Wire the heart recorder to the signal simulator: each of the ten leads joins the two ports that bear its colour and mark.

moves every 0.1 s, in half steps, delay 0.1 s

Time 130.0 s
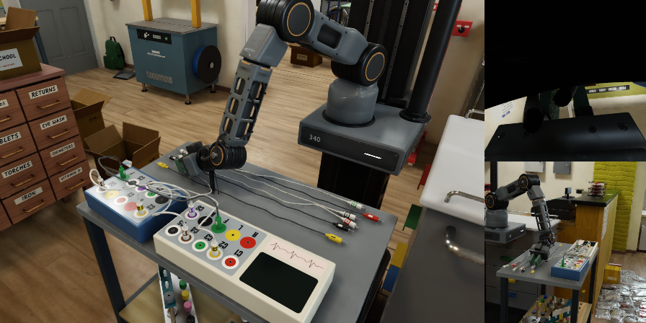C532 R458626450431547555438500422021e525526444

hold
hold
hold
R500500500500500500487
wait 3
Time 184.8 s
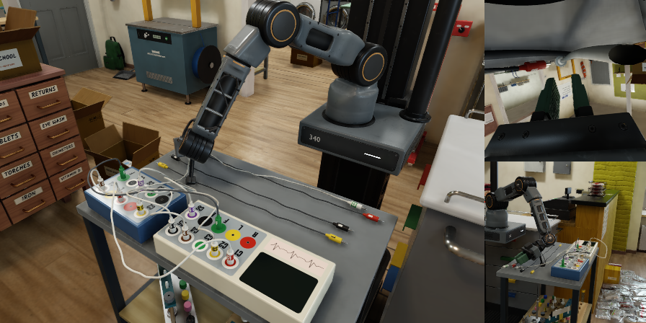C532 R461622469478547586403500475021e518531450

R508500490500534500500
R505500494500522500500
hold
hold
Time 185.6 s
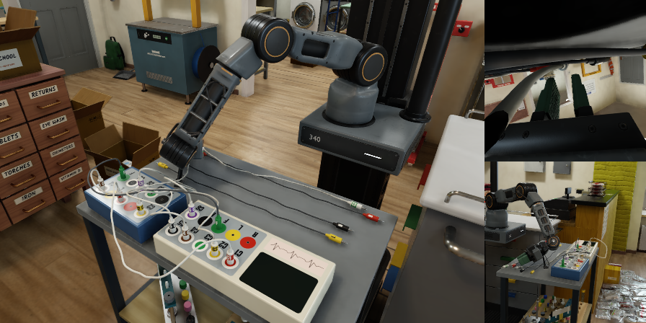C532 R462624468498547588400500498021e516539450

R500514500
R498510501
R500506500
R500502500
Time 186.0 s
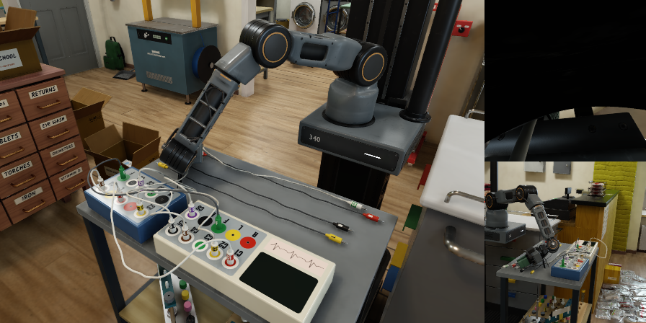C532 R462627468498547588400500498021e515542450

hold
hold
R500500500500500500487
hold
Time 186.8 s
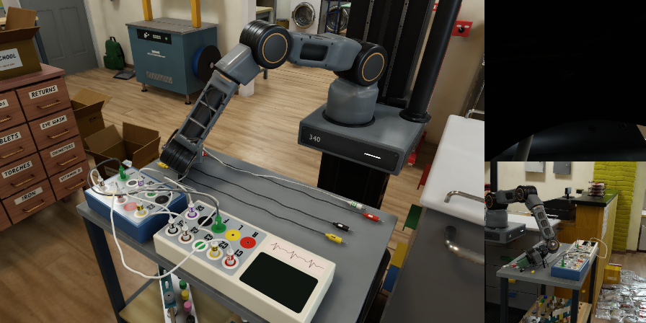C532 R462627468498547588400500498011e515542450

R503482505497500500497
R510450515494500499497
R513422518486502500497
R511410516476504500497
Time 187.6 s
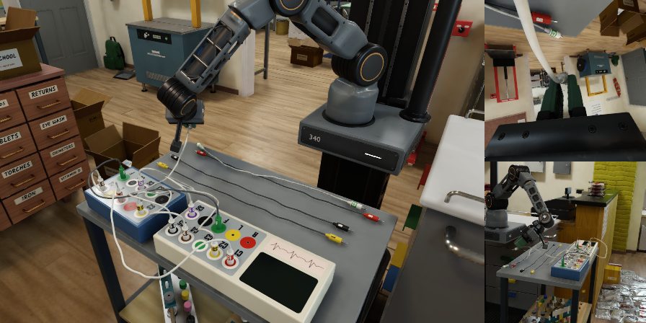C532 R463600470500569572400500501011e524515459

R472438453464504501497
R467448445464504501497
R463460440464504501497
R461468437464504501497
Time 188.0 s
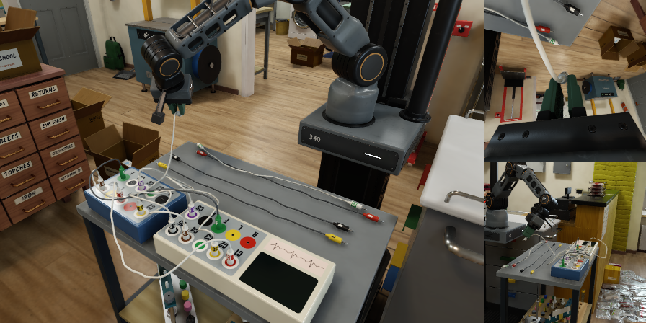C532 R457587459502586551400500503011e528509462

R461474437462504502497
R460478435462504502497
R460482435462504502497
R460482435463504504497
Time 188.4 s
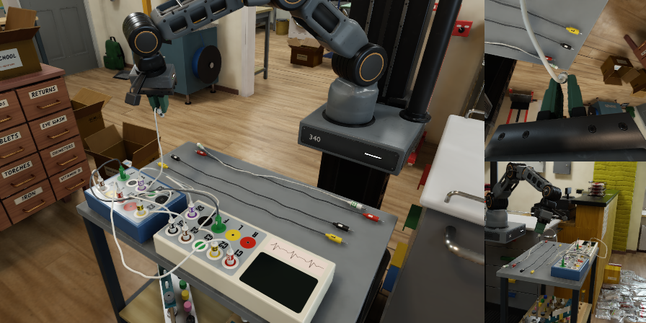C532 R448581445502597525400500506011e525513462

R460486435463504504497
R461492434463504504497
R463506436463504504497
R464524438463504504497
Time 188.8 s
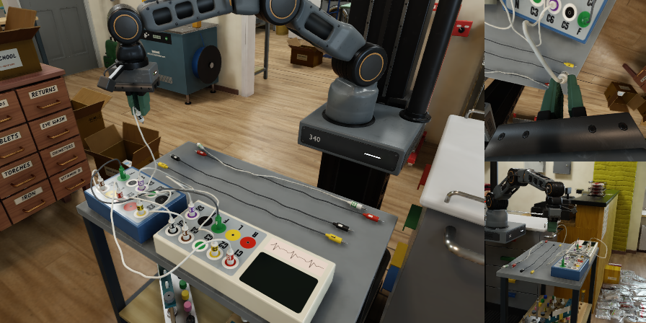C532 R440579431500600498400500509011e520520461

R471546447463504504497
R479568463462502505497
R491584480462502505500
R496594491465502505500
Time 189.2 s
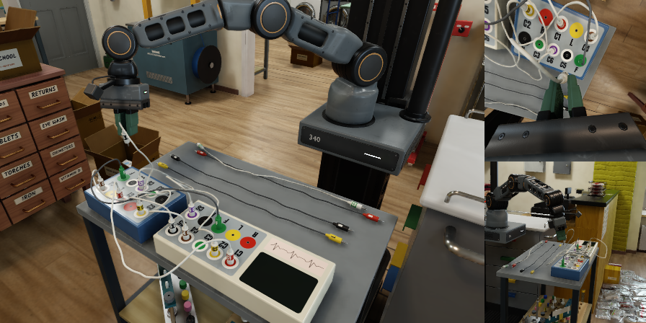C532 R434589421497596471401500511011e516528461

R498594494472502502500
R501582494484500501497
R501558494491500501500
R502526499
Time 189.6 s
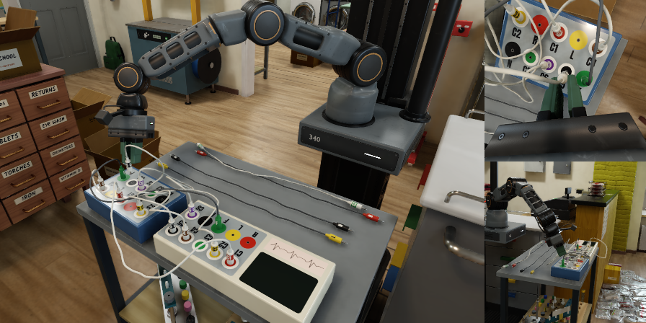C532 R434608419495589454401500511011e513532463

R501506502
hold
R500500500500500500497
R500504500500500500497
R500508500500500500497
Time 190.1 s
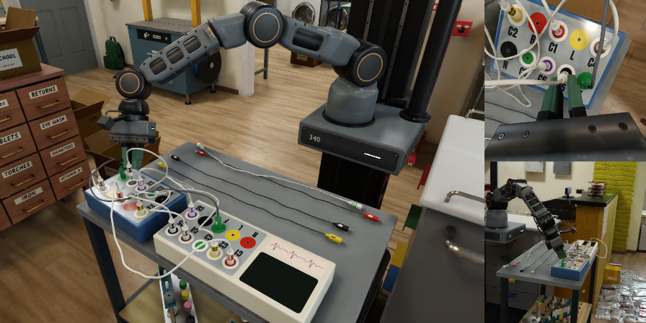C532 R434609419495588454401500512011e512534464

R500510500500500500497
R500512500500500500497
R500514500500500500497
R500514500500500500497
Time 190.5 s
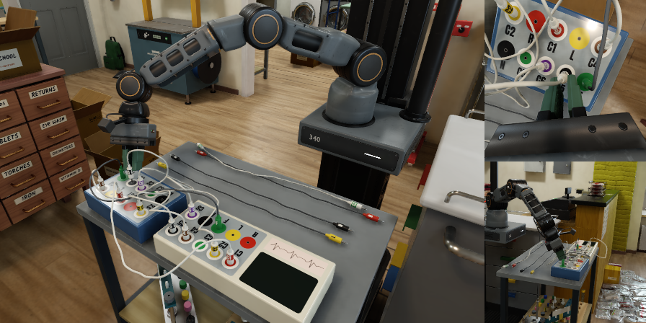C532 R434611419495588454401500511011e512535463

R500514500500500500497
R502520499502500499497
R502522499
hold
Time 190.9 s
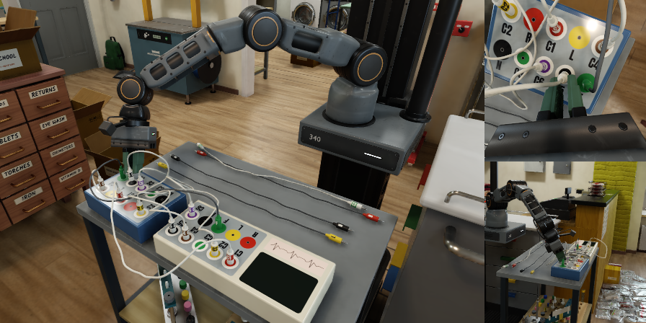C532 R434613419494588453401500511011e511536463

hold
R503520500503500498490
R506528501
R507536500504500495500
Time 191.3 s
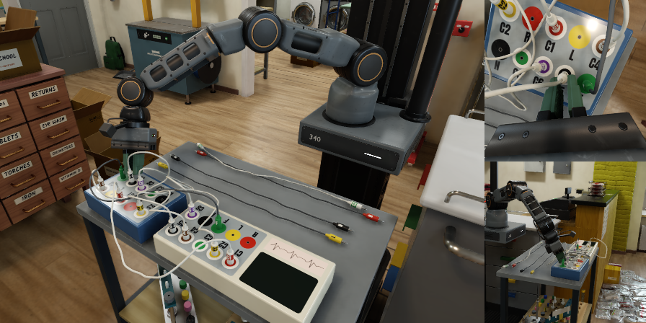C532 R434614419494588453401500511011e511537463

R508544501507500493500
R510552500
R513556501509500491500
hold
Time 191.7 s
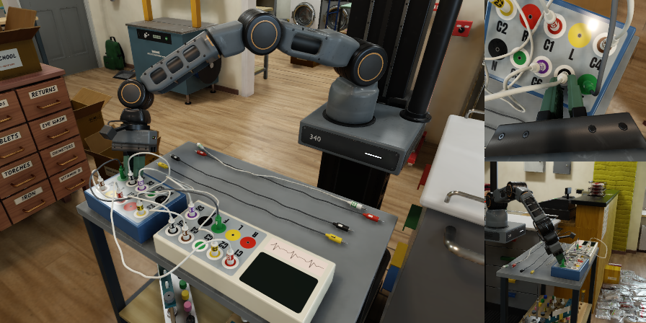C532 R434616419495588453401500512011e511538463

R511548502
R506526501508498497500
R502504499506498501500
R502500499
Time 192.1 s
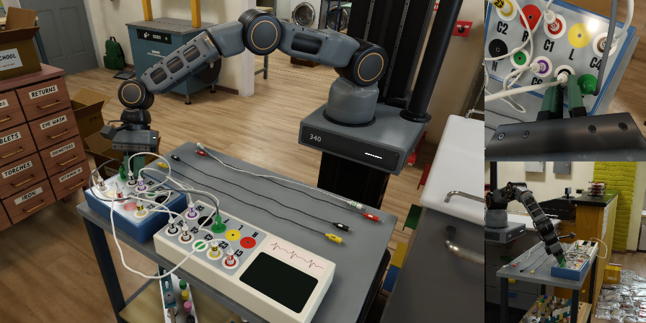C532 R434616419494588452401500512011e511538463

hold
hold
R500500500500500500511
hold
hold
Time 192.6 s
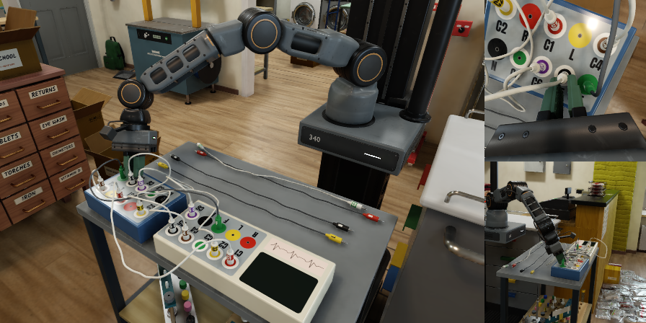C532 R434616419494588454401500512011e511537463

hold
hold
hold
R502480506506500498500
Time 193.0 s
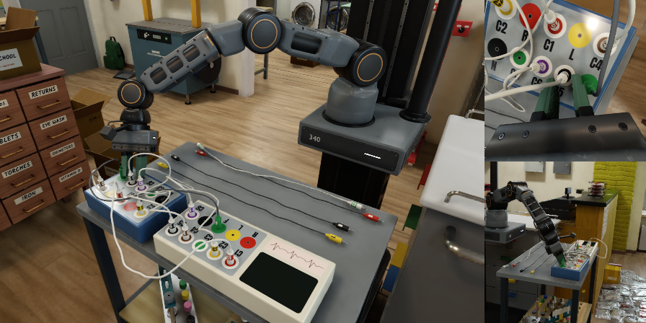C532 R434616419494589454401500512022e511537463

R503446518516500499500
R502422523526500499500
R504418524534500496500
R503422522538500495500
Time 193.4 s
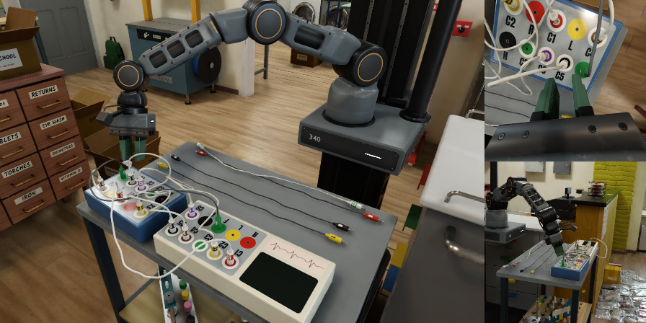C532 R434604423496594466401500512022e513531463

R502422523540500494500
R503428529538498495500
R509440538537492496500
R512458545535484498500
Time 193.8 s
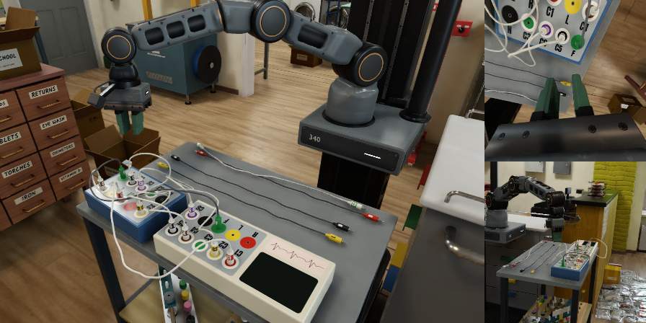C532 R435588429499600494401500510022e515530460

R514482549532478497500
R516504547530476498500
R515518543530474501500
R516524540528474502500
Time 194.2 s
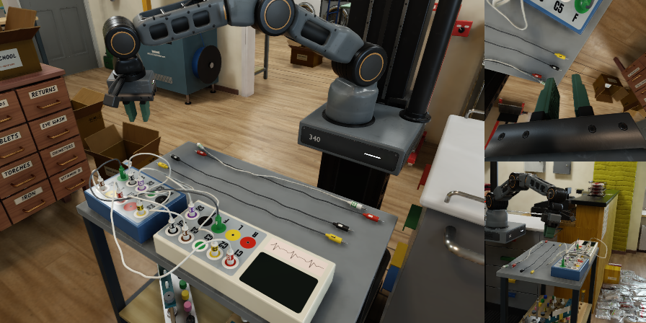C532 R438585439499598518400500494022e517526459

R515530539529474504500
R514532537528476505500
R514532534529476507500
R513532532527474508500
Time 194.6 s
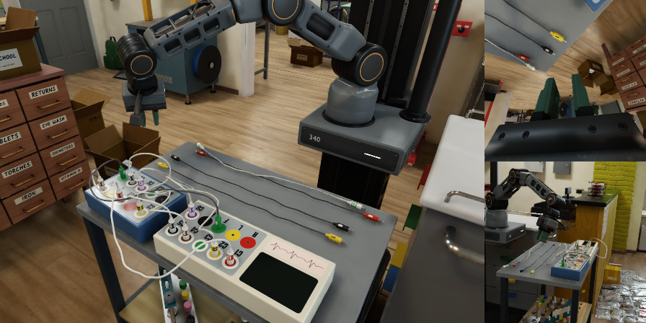C532 R441591446492593535403500477022e521520459

R515534531528474509500
R516534533527474511500
R515536531525474512500
R515536531526476513500
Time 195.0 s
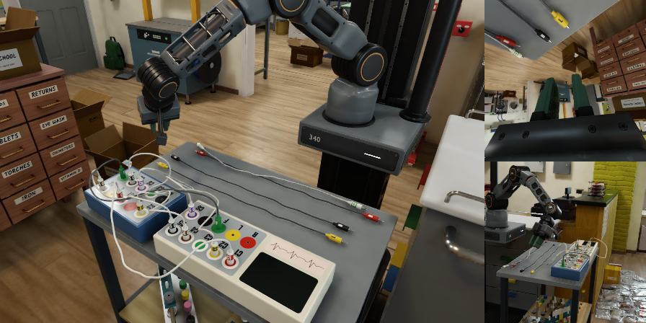C532 R445599454475582552410500457022e524516458

R513536530525476514500
R513538530524474517500
R515538529524474517500
R514540527524474517500
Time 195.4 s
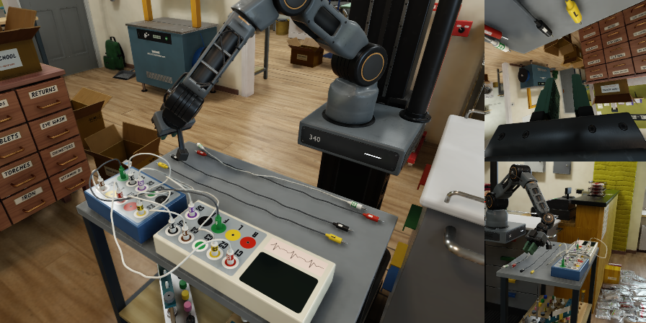C532 R448607461456567559420500441022e525515457

R512542524523474518500
R511548519518474519500
R509556513514476517500
R505548507511482512500
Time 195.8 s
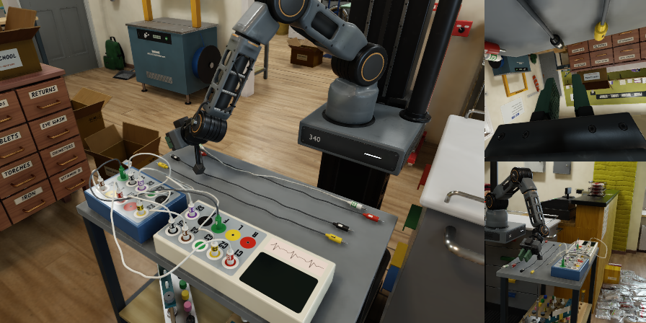C532 R450616465439553559431500428022e523518456

R501524502
hold
hold
hold
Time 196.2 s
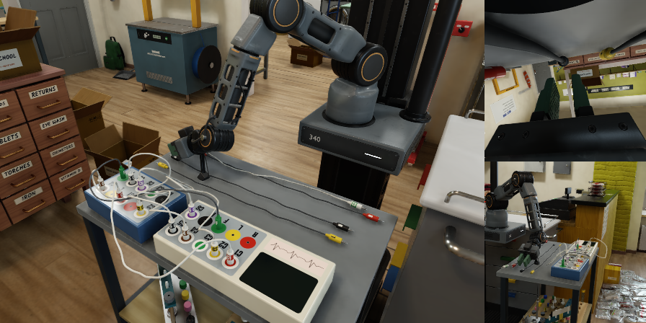C532 R451622466432547556436500423022e521523455

hold
hold
R500498503
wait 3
R499510496
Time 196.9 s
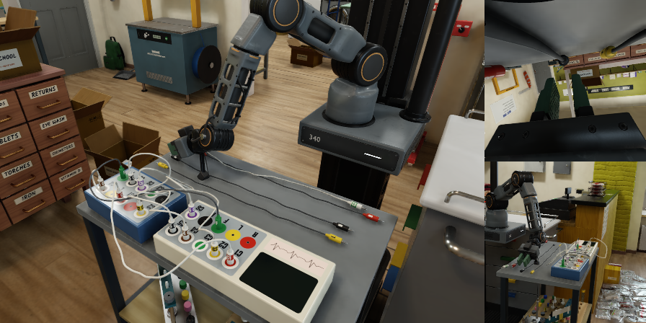C532 R451622467432547556436500423022e521523455

R498518494500502500500
R497522495
R499518498
R500514500
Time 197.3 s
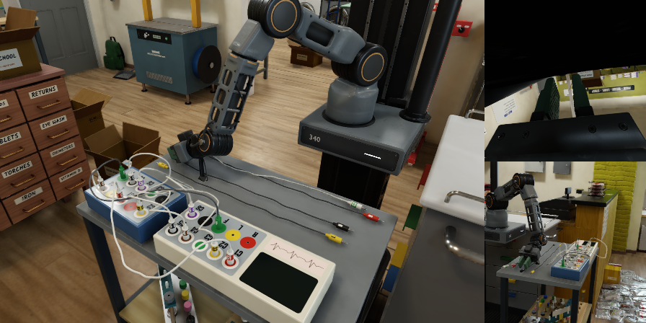C532 R450625466432547557436500423022e519526454

R500510500
hold
hold
hold
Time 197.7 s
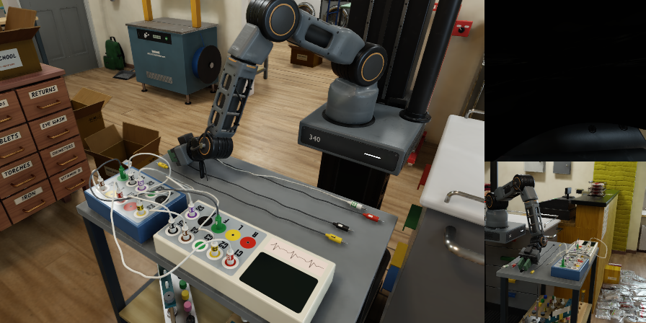C532 R450627466432547557436500423022e519528453

R500500500500500500486
hold
hold
hold
hold
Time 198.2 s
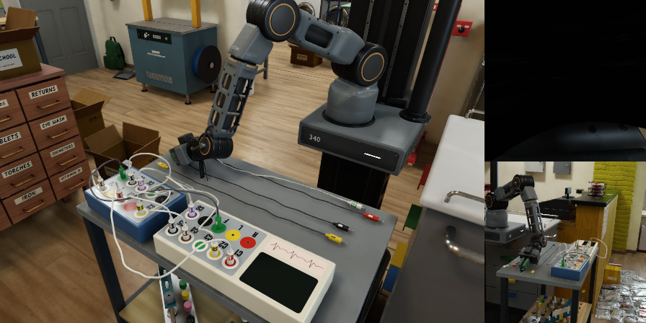C532 R450627466432547557436500423011e519528453

hold
R500480500499502498496
R499446498497504495504
R499420498491510491500
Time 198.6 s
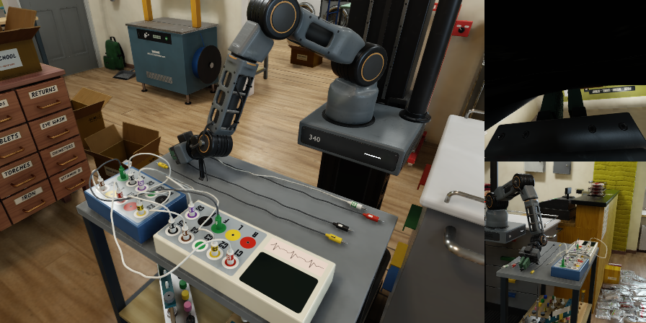C532 R450624466433548557435501424011e519527454

R497412500485518486500
R494414499482522481500
R493418497479524480500
R494422495479524480500
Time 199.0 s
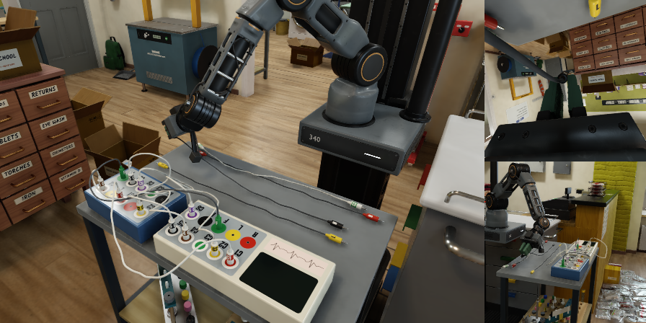C532 R449606465447561559426500433011e527513458

R496424488479524483500
R498428480477524484500
R499432471477524484500
R501440463474524484500
